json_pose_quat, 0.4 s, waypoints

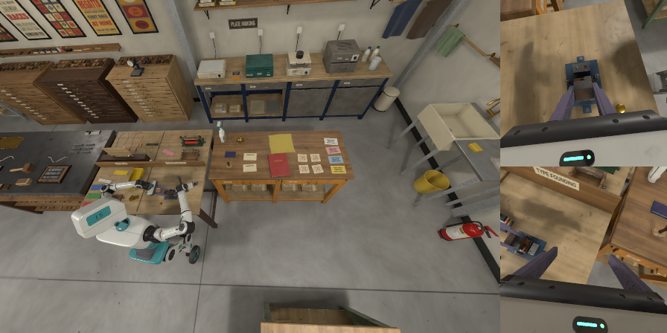R 508 -296 182, 47 22 -86, 42 -91 0, 128. L 438 -31 53, 8 -50 -86, -99 -16 0, 44. Base. Camera -9 -1036 1601, 48 14 -86, 18 -98 -6
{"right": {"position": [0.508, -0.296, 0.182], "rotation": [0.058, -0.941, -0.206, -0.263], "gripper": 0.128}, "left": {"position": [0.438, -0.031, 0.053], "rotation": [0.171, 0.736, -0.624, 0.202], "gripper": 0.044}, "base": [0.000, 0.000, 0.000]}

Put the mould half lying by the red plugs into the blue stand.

{"right": {"position": [0.507, -0.296, 0.182], "rotation": [0.058, -0.940, -0.206, -0.265]}, "left": {"rotation": [0.169, 0.736, -0.624, 0.201], "gripper": 0.059}}
